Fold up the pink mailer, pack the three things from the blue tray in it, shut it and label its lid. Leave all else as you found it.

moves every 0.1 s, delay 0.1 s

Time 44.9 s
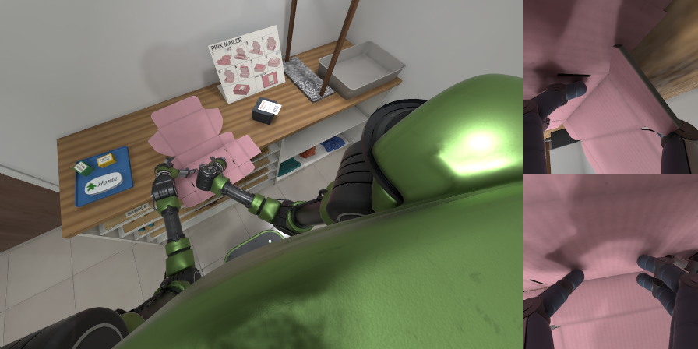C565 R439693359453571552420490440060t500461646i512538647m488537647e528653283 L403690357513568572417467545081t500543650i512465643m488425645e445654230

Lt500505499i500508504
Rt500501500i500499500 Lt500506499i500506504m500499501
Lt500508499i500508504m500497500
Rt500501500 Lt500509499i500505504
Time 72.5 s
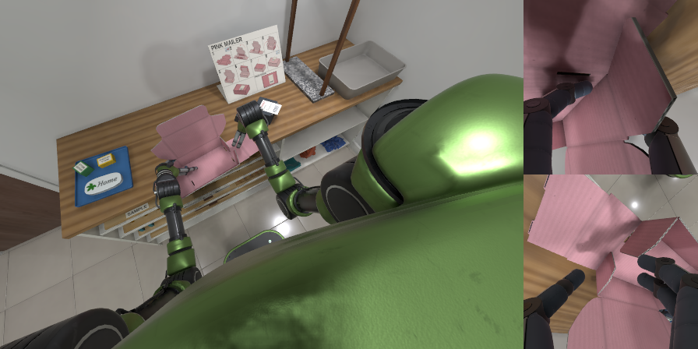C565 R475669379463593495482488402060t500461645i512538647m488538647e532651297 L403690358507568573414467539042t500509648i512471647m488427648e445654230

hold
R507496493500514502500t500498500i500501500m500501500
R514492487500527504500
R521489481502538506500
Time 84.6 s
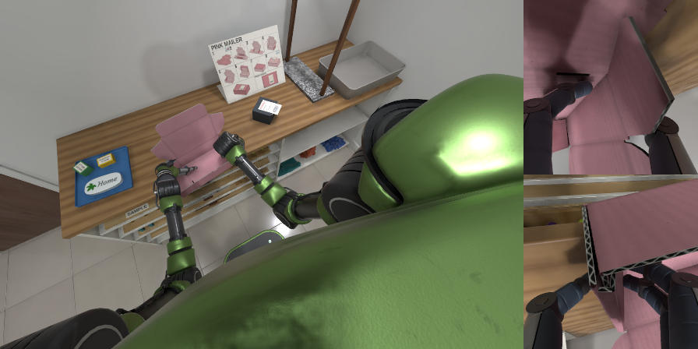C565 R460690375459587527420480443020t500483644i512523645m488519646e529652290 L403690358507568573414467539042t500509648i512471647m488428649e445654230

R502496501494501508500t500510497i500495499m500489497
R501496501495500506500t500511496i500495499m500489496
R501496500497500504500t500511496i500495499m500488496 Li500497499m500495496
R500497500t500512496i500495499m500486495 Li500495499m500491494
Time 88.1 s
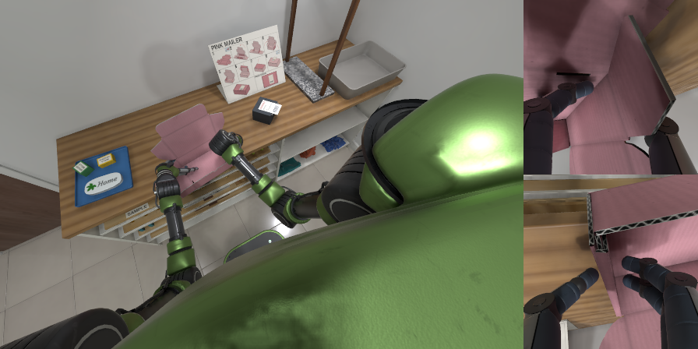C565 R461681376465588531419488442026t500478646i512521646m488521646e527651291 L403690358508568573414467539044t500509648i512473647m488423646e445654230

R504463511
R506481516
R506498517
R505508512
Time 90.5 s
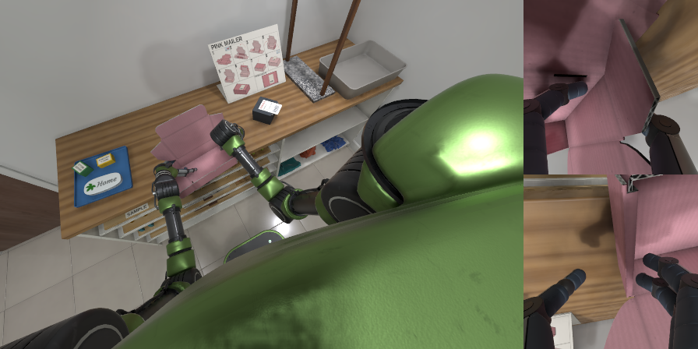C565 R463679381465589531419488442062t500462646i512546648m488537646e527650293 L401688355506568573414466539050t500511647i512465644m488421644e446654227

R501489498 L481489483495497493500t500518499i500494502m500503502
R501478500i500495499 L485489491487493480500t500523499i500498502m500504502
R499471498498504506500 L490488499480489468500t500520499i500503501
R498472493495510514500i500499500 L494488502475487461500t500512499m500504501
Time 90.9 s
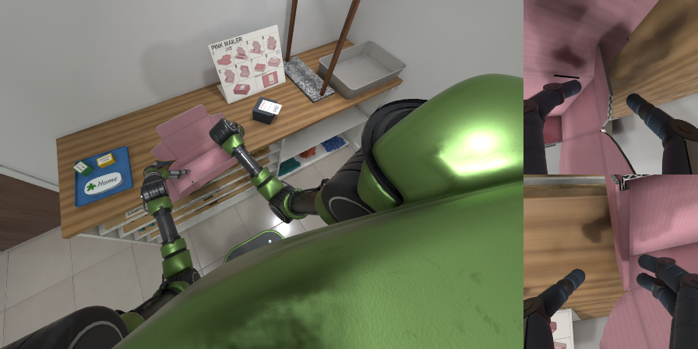C565 R463674381464588531419487443059t500462646i512538647m488537646e525650295 L395685351514574566408485536074t500534646i512460646m488424646e443654232

R496479485489519525500 L497490501479489467500i500502500m500505500
R495487479484527535500 L500492500486493479500m500506500
R493492474480533541500 L501496498m500506500
R492495473478536544500 Lm500506500
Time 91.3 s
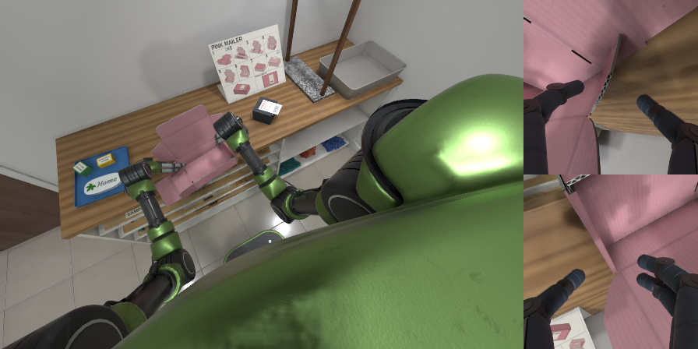C565 R461668375444577531418452469059t500462646i512538647m488537646e530651292 L395683351530579554405519526075t500539645i512462646m488431646e437651242

R489498474476538542500 Lm500506500
R486501477472539539500 Lm500506500
R482504481467540533500 Lm500506500
R479506486461540527500 Lm500506500
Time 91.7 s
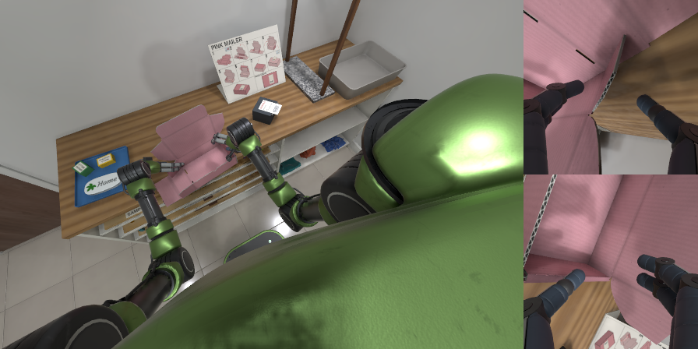C565 R456668368429558540445419521059t500462646i512538647m488537646e536653286 L395683351531579553405519526071t500539645i512462646m488439646e436651243

R477508491456538520500 Lm500507500
R476510496452536514500 Lm500507500
R476511499449534508500 Lm500507500
R475511501447532503500 Lm500507500
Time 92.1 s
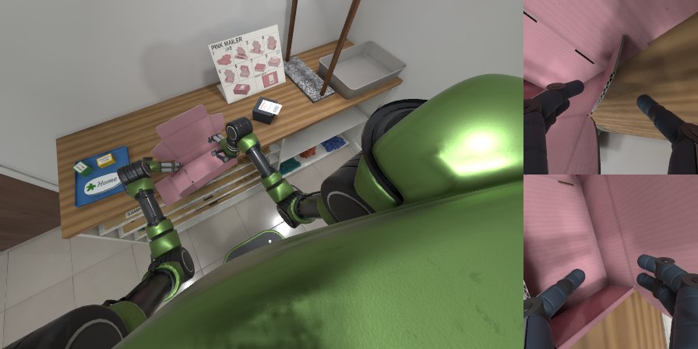C565 R448671366434565538481437576059t500462646i512538647m488537646e531651293 L395683351531579553405519526067t500539645i512462646m488447646e436651243

R477515502450527498500 Lm500507500
R481520502456521496500 Lm500507500
R487531501468513496500 Lm500507500
R493541500482507497500 Lm500507500
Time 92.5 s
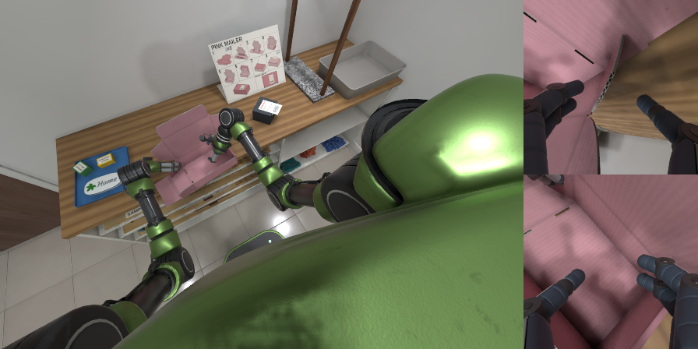C565 R441678366444581516504484599059t500462646i512538647m488537646e523646305 L395683351531579553405519526063t500539645i512462646m488455646e437651242

R498544499 Lm500507500
R500538498
R501529498
R501523499500500500500
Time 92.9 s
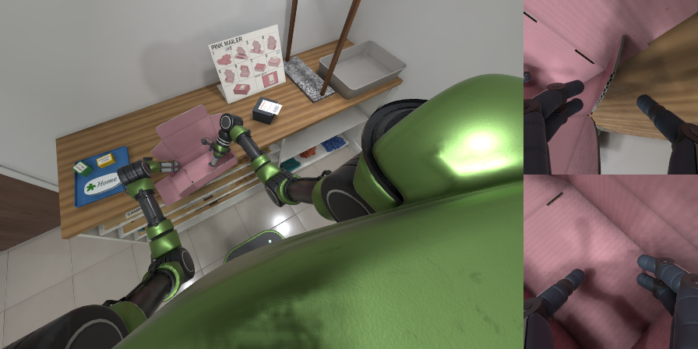C565 R440691366446583511506490599059t500462646i512538647m488537646e522645306 L395683351531579553405519526060t500539645i512462646m488462646e437651242

R501516499
hold
hold
R501509500t500498501
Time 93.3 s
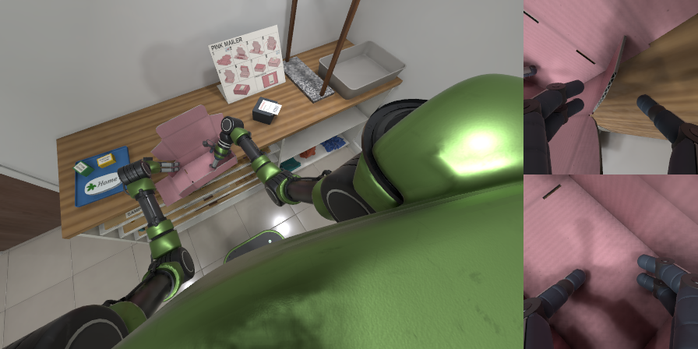C565 R440693366445583510506491599058t500463645i512538647m488537646e522645308 L395683352530579554405519526059t500539645i512462646m488462646e436651243

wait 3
Rm500501501
Rt500498502 L500499500
hold
Rt500497502
Rt500497501
Rm500502500
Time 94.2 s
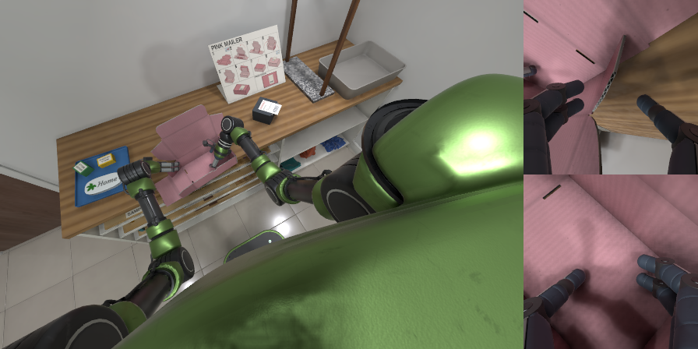C565 R440693367445583510506492600059t500462646i512538647m488537647e522645308 L394683352530579554405519526059t500539645i512462646m488462646e436651243

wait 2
Rt500497501m500503501 L502500496
L503501493
L505501490
L507501488
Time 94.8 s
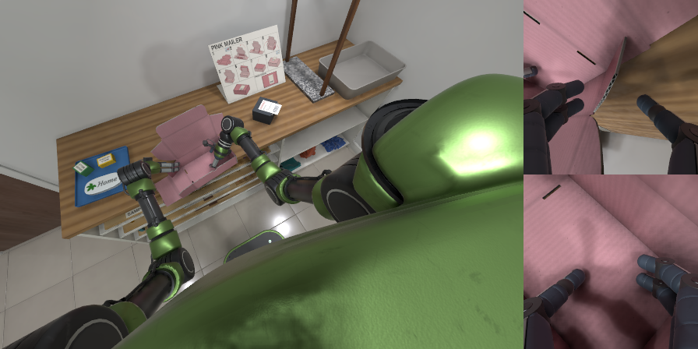C565 R440693367445583510506492600059t500462646i512538647m488537647e522645308 L395683350530579554405519526059t500539645i512462646m488462646e437651242

Rm500504500 L513501482499499500500
L520501477498497499500
L529499478496492498500
Rt500496501 L535498484494486496500
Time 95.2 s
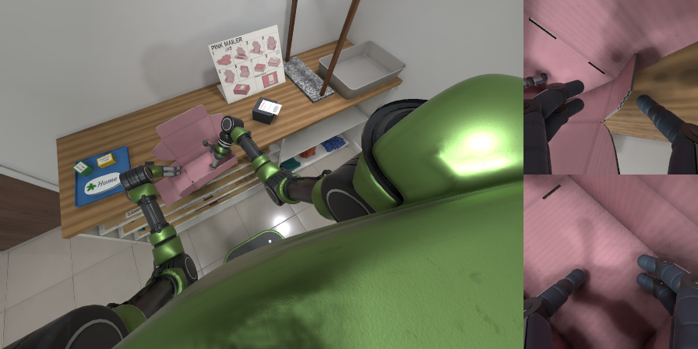C565 R440693367445583510506492600059t500462646i512538647m488538647e522645308 L398683345530579553405519525059t500539645i512462646m488462646e440652238

L539497495492482495500
L540497504492481494500
L538498514494483494500
L535498521497485493500
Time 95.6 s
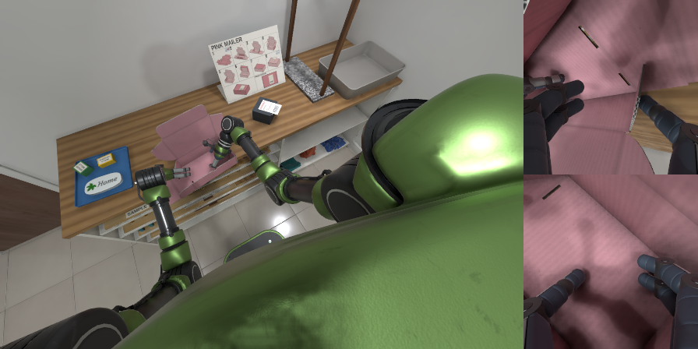C565 R440693367445583510506492600060t500461646i512538647m488539646e521645308 L412682343524582552403526504061t500540645i512462646m488462646e444653235

L528498528500487492500t500498500
Rm500501501 L522498534502488492500
L513498538503490492500
L506498538503492493500
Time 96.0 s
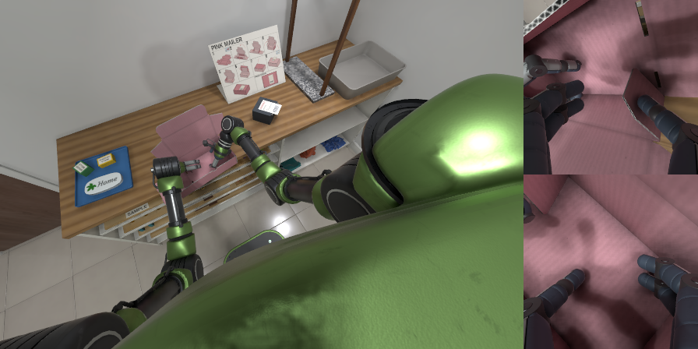C565 R440693367445583510506492600060t500461646i512538647m488539647e521645308 L421682352522580555407534489060t500540645i512462646m488462646e444652243

L501498528
Rm500501500 L499498513t500498500
L497492489499503502500
Rm500501500 L494484469497507506500t500499501
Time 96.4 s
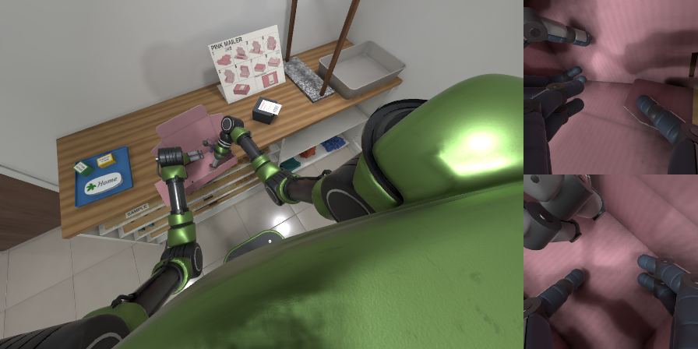C565 R440693367445583510506492599060t500461646i512538647m488538647e521645308 L421681360523578558409539485059t500538645i512462646m488462646e443650248

L489472455496510508500
L485465449496512510500
Rm500500501 L485470442496516512500t500501500
L486482435496520516500
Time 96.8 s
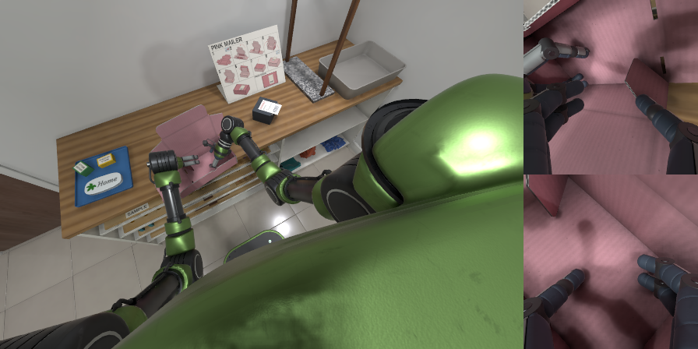C565 R440693367445583510506492599060t500461646i512538647m488539647e521645308 L418672346522582553405530493058t500537646i512462646m488462646e444653239

L489496429496523519500
L490506429496524520500
Rm500499500 L491518437497522518500
L492529449497518515500
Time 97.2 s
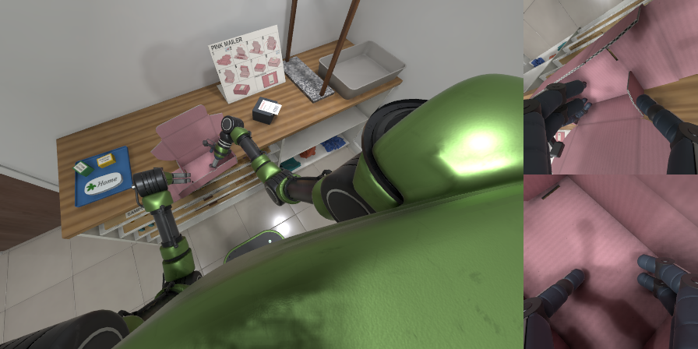C565 R440693367445583510506492599060t500461646i512538647m488538647e521645308 L414671324517588544402510517059t500538646i512462646m488462646e449655219

L492542467498512509500
L492547485
L487537504
L481521517500499500500
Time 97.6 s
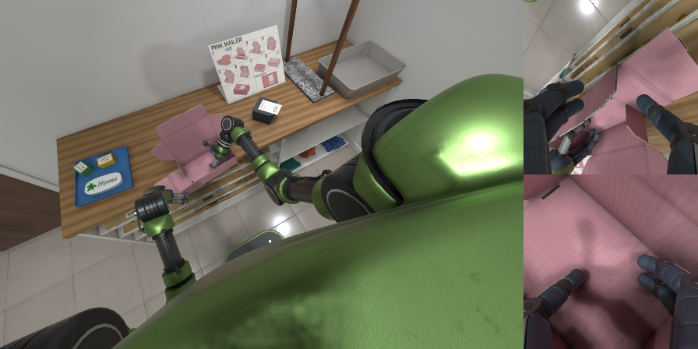C565 R440693367445583510506492599060t500461646i512538647m488538647e521645309 L411684313513591540405501530059t500538646i512462646m488462646e454654209

L476507527499497499500
Rm500499499 L476502531497494497500
L480501534495491495500
L488501537494488494500
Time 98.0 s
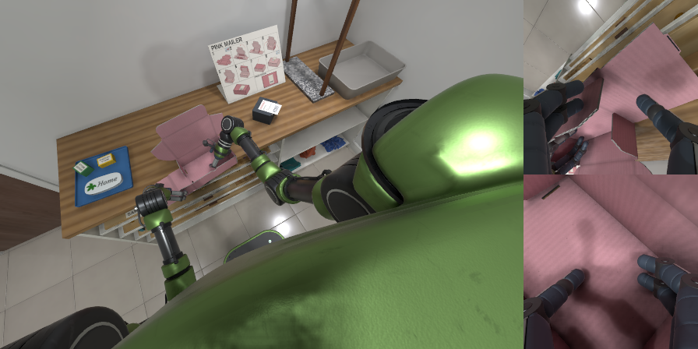C565 R440693367445583510506492599060t500461646i512538647m488538646e521645308 L404687321514591539404503527060t500538646i512462646m488460646e449655221

L499501538493486494500m500503500
L510501536493484493500
Rm500500501 L521501531492484494500
L529501525492483494500m500501500
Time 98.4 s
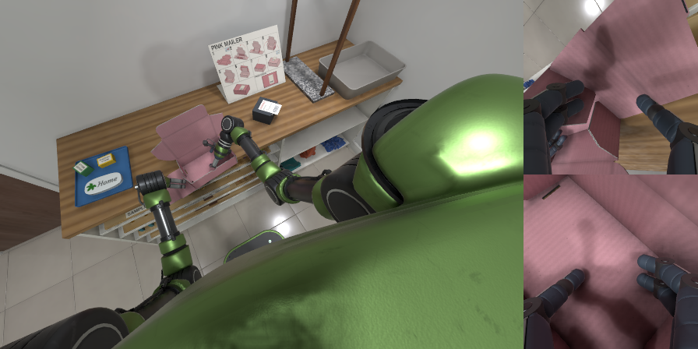C565 R440693367445583510506492600059t500461646i512538647m488537646e521645308 L404688333515593534401512511059t500538646i512462646m488463646e444653235

Rm500501501 L534501518491483494500
L536501512492484495500
L527501506494489497500
L514499502497495499500m500499500
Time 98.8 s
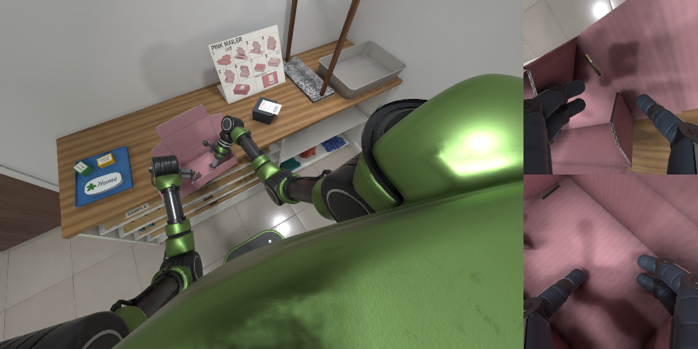C565 R440693367445583510506492599059t500461646i512538647m488537647e522645308 L415688339515595528402518491058t500538646i512463646m488464646e444651244

L494493497501503501500
L478484493505510502500i500498500
L469476488507513503500
L467471485507513504500
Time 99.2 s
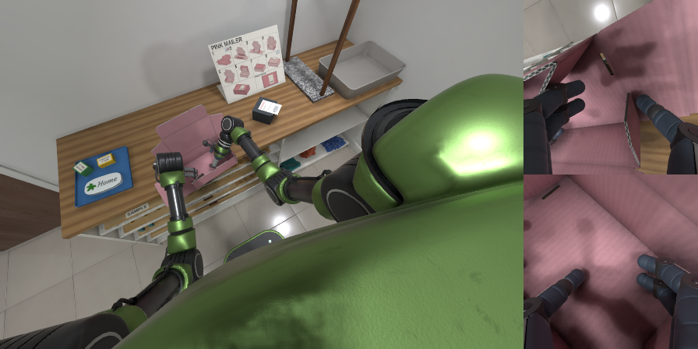C565 R440693367445583510506492599059t500461646i512538647m488537647e521645308 L413685338515594529402517495058t500538646i512463646m488463646e443652241

Rm500502501 L470466482506512504500
L474466481505510504500
Rt500497500 L482475485i500501500
Rm500502500
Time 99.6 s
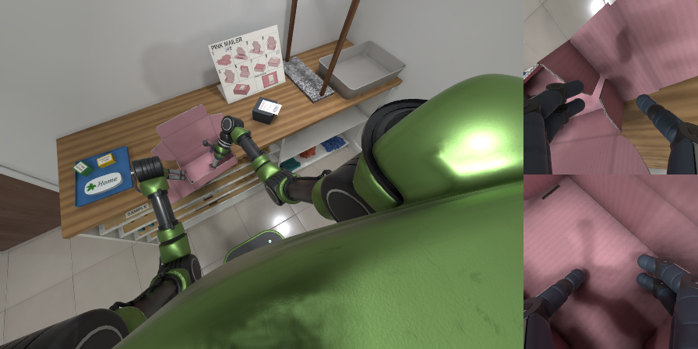C565 R440693367445583510506492599059t500461646i512538647m488537647e522645308 L403675332515593533401513509059t500538646i512462646m488463646e442653238

hold
Rt500497501
L500499500
Rm500502501
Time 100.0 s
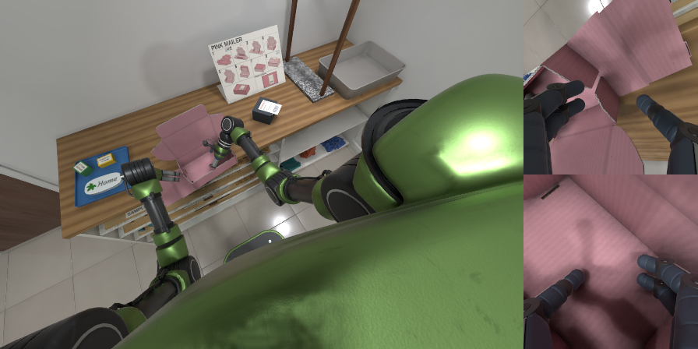C565 R440693367445583510506492599059t500461645i512538647m488537646e522645308 L402673331515593534401512510058t500538646i512462646m488463646e442653238

L503496493501493500500t500504499i500497500m500496500
L510490482503479499500
L516484471506466499500i500497500
Rm500503501 L520480463509459501500t500501500
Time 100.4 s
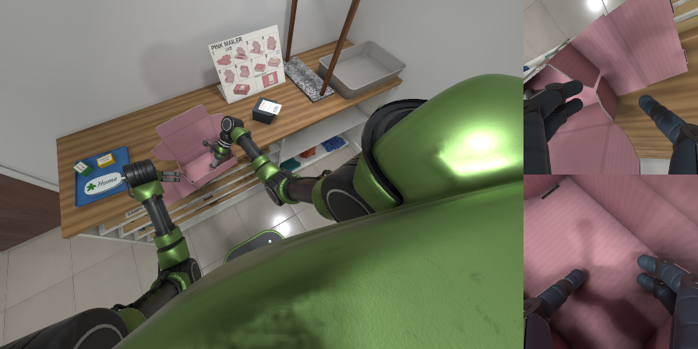C565 R440693367445583510506492599059t500461645i512538647m488537647e522645308 L404670327509592539401513493065t500542645i512460646m488460646e444654234

L520486459512457505500
Rt500497502 L517497456514458509500
L511512455517460512500
L504525457520463516500
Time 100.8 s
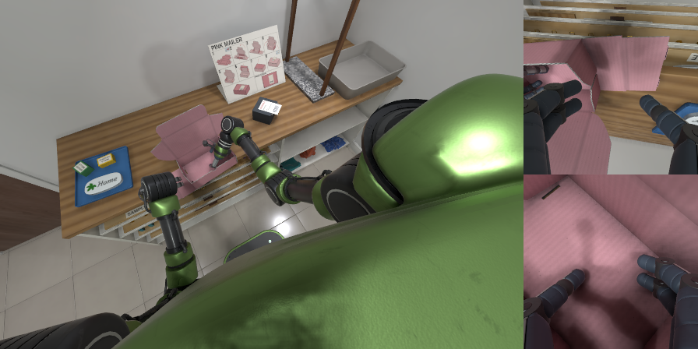C565 R440693367445583510506492599059t500462646i512538647m488538647e521645308 L409667315485586549412511454065t500542645i512460646m488459646e448655223

Rt500496501m500502500 L499536461523467519500
L495543465526472522500
L492548470530477524500
L488551474533482525500
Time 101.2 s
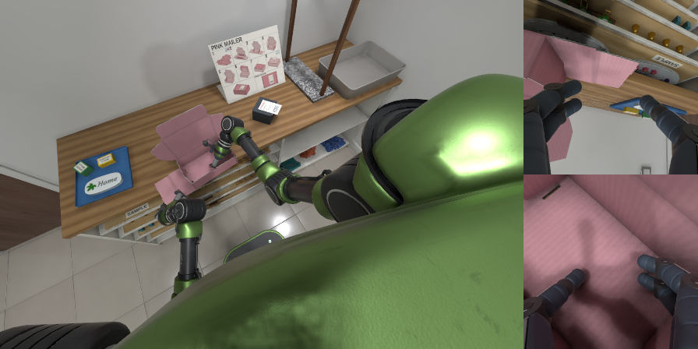C565 R440693367445583510506492600060t500462646i512538647m488539647e521645309 L407680302445560557434510426065t500542645i512459646m488459646e449652197

Rm500501500 L485553480537488524500
L481554487539495523500
L478555493536500519500
L474557498528502513500
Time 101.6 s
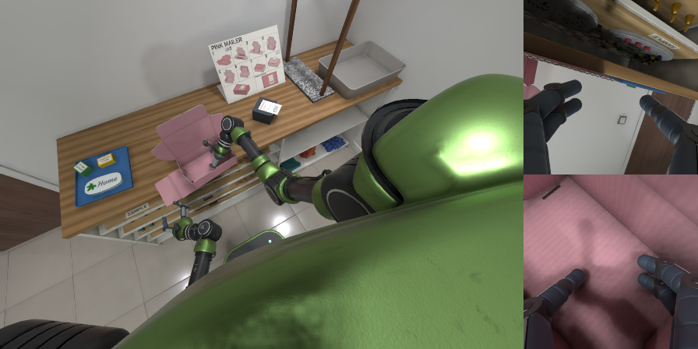C565 R440693367445583510506492600060t500462646i512538647m488539647e521645309 L401697297428516567437523426065t500542645i512459646m488459646e447651193

Rt500495500 L472549507519503507500
L472532517
Rm500501500 L476507520503501500500
Rm500501500 L483483514499500498500
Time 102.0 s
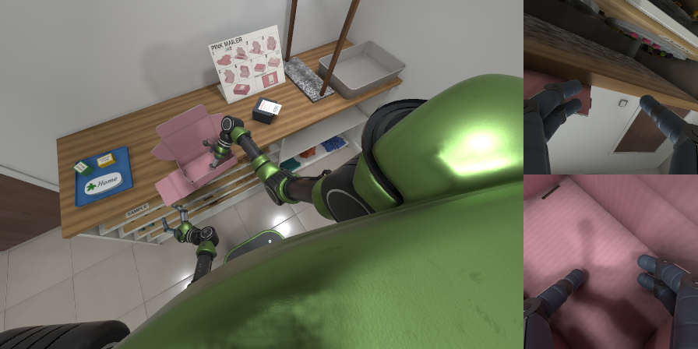C565 R440693367445583510506492599060t500461645i512538647m488538647e521645308 L393708300429500571433531433065t500542645i512459646m488459646e451653201

Rm500501500 L489467508497500497500
Rm500501500 L492459506496501495500
L493457510495503494500
L493457514495505494500
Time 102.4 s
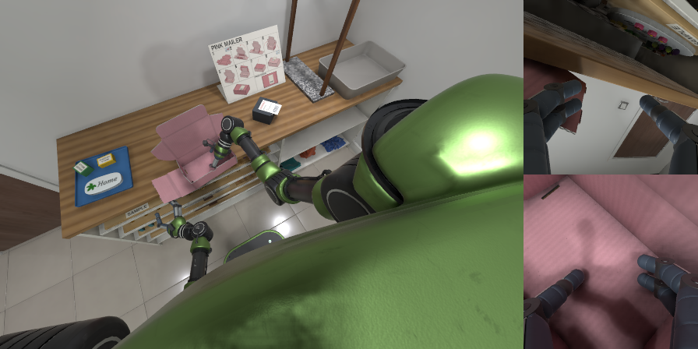C565 R440693367445583510506492599060t500461645i512538647m488538646e521645309 L389697304430506571434531432065t500542645i512459646m488459646e453652199

Rt500496502 L498458518495507494500
Rm500500501 L505461521496508494500
L512464523496509494500
L516466524495510494500
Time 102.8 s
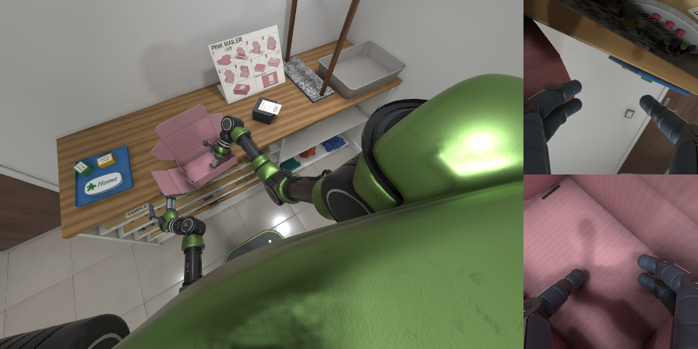C565 R440693367445583510506492600060t500461646i512538647m488538647e521645309 L390684310437515576430532436065t500542645i512459646m488459646e454652197

Rt500496501 L520469525495510493500
L524474527494509493500m500499501
L528479527494507493500
Rm500499500 L531482528494506493500
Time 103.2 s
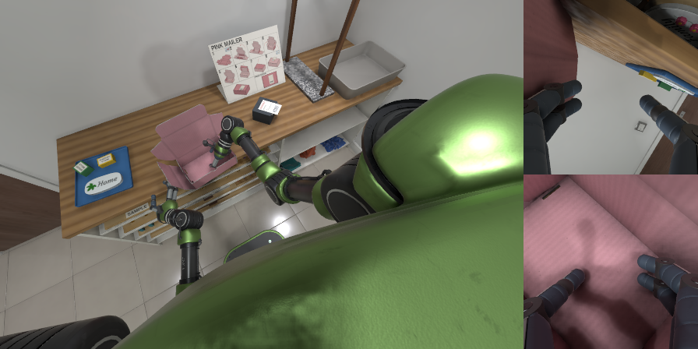C565 R440693367445583510506492599060t500461646i512538647m488538647e521645309 L397675319447524581426534441066t500542645i512460646m488458647e452652199

L530486526493506493500
L526490524493506493500m500501499
L523494521492507493500i500499500
L521497520492507493500i500498500
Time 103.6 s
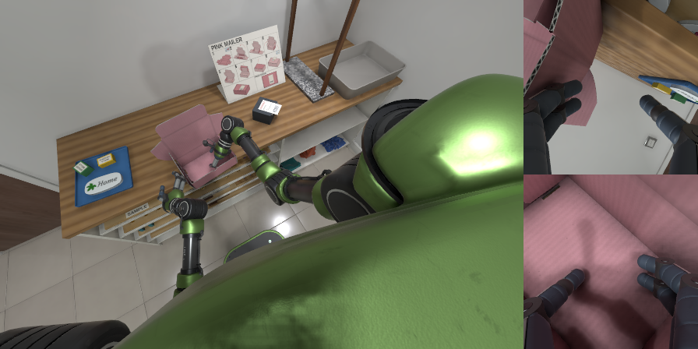C565 R440693367445583510506492599060t500461646i512538647m488538647e521645308 L405672326453533582426535443065t500542645i512460646m488459647e450653204

L520499519490507493500
L519502519487507493500
L519506519484507493500i500496500
L518511518482506493500i500495501
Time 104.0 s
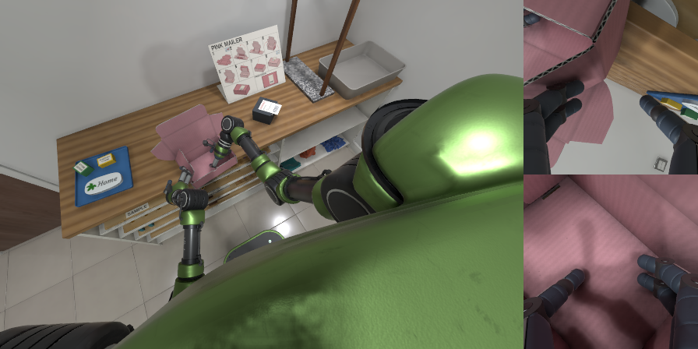C565 R440693367445583510506492599060t500461646i512538647m488538647e521645309 L413672333464548580424534445063t500542645i512463646m488459646e450654213

Rt500496500 L516516516482505494500i500493501
L513520514482504495500i500492501
Rm500499499 L509519510485503496500i500493500
Li500495500
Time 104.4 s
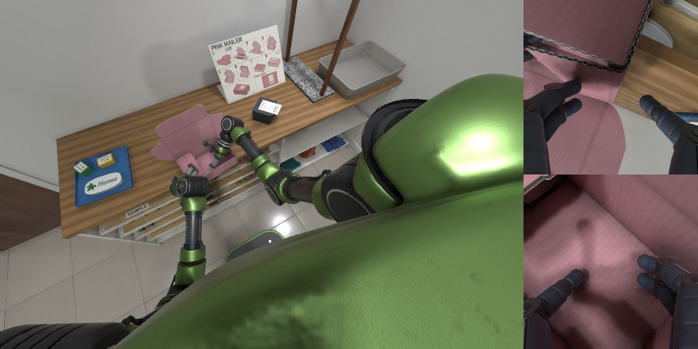C565 R440693367445583510506492599060t500461645i512538647m488538646e521645308 L417678337471565570423528443067t500542645i512457647m488459646e449655224

Rt500497501m500499500 L502506502495501499500
Li500499500
L500501499499500500500i500501500
Li500502500
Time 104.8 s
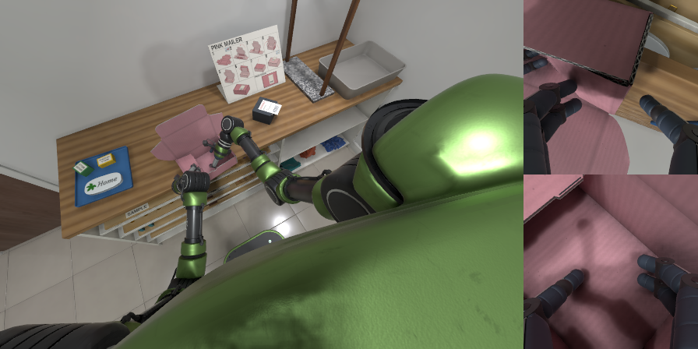C565 R440693367445583510506492599060t500461645i512538647m488538646e521645308 L418679337472568568423526442068t500542645i512454647m488459646e449655226

Rt500497501 L500501500t500496500i500503500m500504500
L501504502497500499500t500495500i500505500m500505500
L502508503494501499500t500495500m500505500
Rt500498502 L502511504491501498500t500495500i500505500m500505500
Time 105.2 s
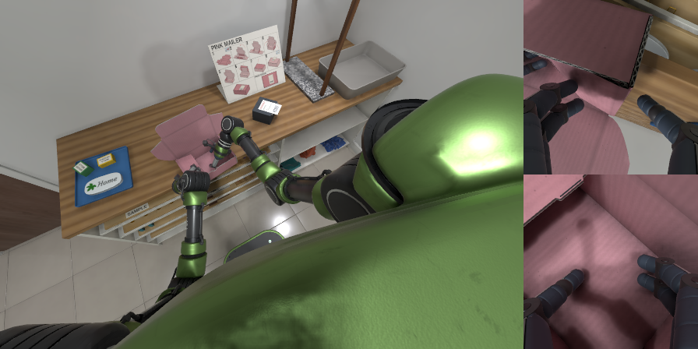C565 R440693367445583510506492599060t500461645i512538647m488538646e521645308 L418680338473570566423526442060t500538645i512457647m488463646e449654227

L501514504490500498500t500495500i500505500m500505500
L499514505490500499500t500495500i500499500m500505500
Rm500499501 L498514504490499499500t500495500i500499500m500505500
Rt500497501 L497512503490499499500t500495500m500505500
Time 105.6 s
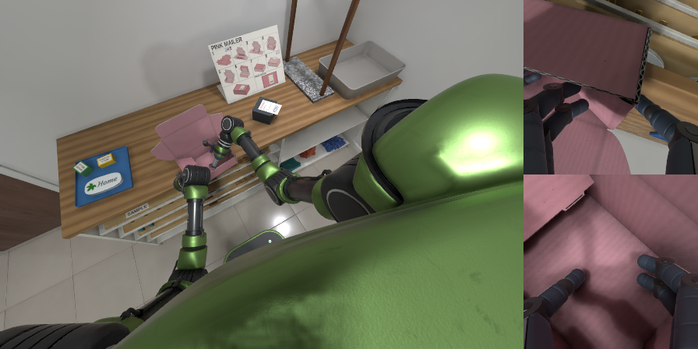C565 R440693367444583510506492600059t500461646i512538647m488537647e521645308 L418685339475577558423521439052t500532645i512457646m488469646e449654233

L497510502490499498500t500495500m500505500
L496509502490499498500t500495500m500500501
L496509501490499498500t500495500m500499500
L495509501490499498500t500495500
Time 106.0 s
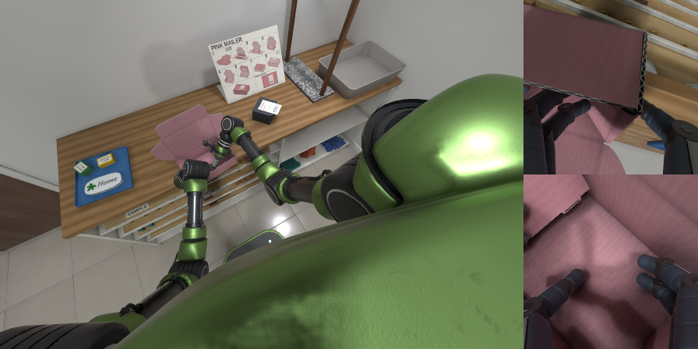C565 R440693367445583510506492599059t500461646i512538647m488537647e521645308 L417688340476584549424515437045t500526645i512458646m488469647e448653239

L494509501490500498500t500495500m500501500
L494506500493500498500t500495500m500501500
L495504499t500495500m500500501
Rt500498500m500501500 L496502499t500495500
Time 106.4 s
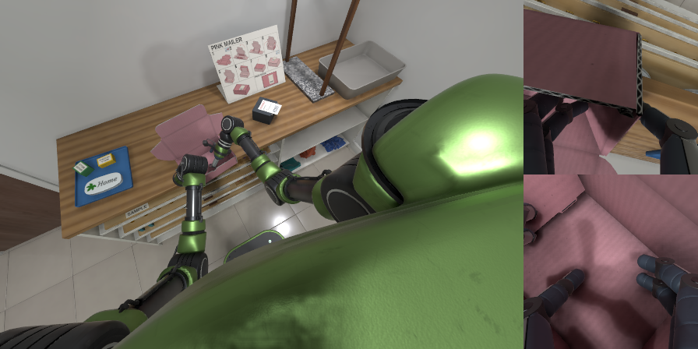C565 R440693367445583510506492599059t500461646i512538647m488537647e521645308 L416690339478588542425512435040t500520645i512458646m488467647e447652243

L497502499t500495500
L497500499501500498500t500495500m500501499
Rm500501500 L497499499503500496500t500499500i500501500m500502499
L497498499505500494500t500488495i500512499m500514497
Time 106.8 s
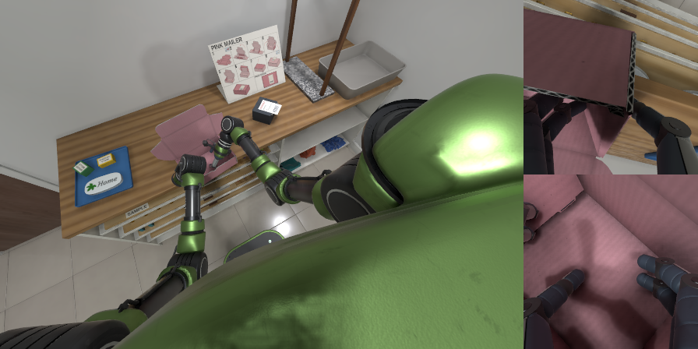C565 R440693367445583510506492599060t500461645i512538647m488537647e521645308 L415690339479588543425514435037t500516646i512458646m488464647e447652242

L497497498506499493500t500477488i500522497m500525494
L497497498506499493500t500470481i500528494m500532490
L499496499506500492500m500525492
L500494499506500493500t500471482i500517495m500526491
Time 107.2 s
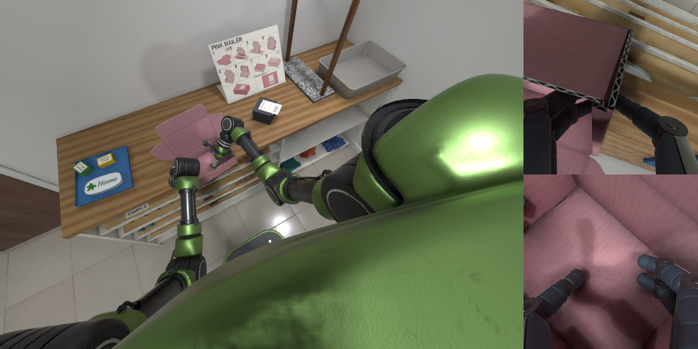C565 R440693367445583510506492599060t500461645i512538647m488537646e522645308 L415691338486587548427523436017t500509642i512475644m488475645e447653239

L500493499506500493500t500472483
L500493499505500495500t500472484
L500493500
Rt500498502 Lt500472483i500513495m500526490
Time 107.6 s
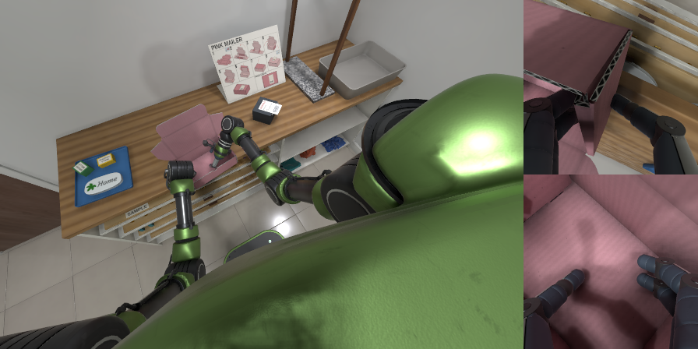C565 R440693366445583510506492600059t500461645i512538647m488538646e522645308 L414690338492585552428531438009t500506642i512481644m488479645e447653237

L502494502501500500500
Rm500501501 L503495503498500504500t500472483i500510497m500524491
L504496503494500509500
Rt500497501 L505497504491500512500
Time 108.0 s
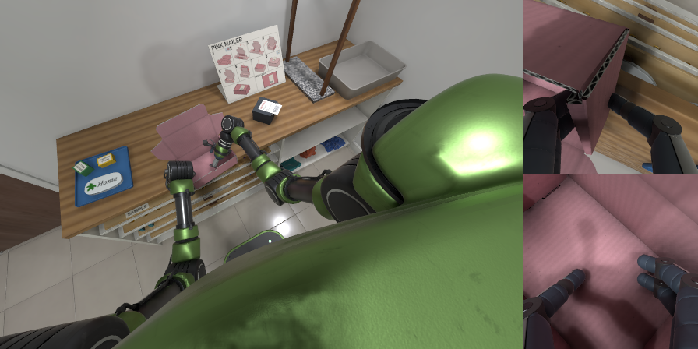C565 R440693367445583509506492600059t500462646i512538647m488538647e522645308 L414690338489586549427527437004t500504643i512484643m488482645e447653238

Rm500501500 L505498504490500513500m500523490
L505498504493500510500
Rt500496501
hold
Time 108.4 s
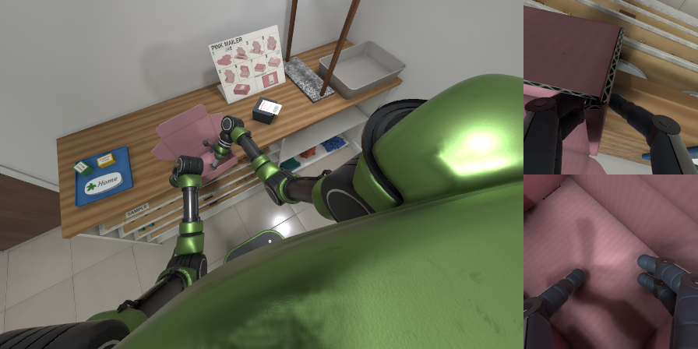C565 R440693367445583510506492600059t500462646i512538647m488538647e522645308 L414690338478588541425512435003t500504643i512484643m488483645e447652242

L503498503
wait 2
R500505499t500495501m500500501 L504498504
R500502500 L505498506
R497501503502502499500 L501498512500501500500
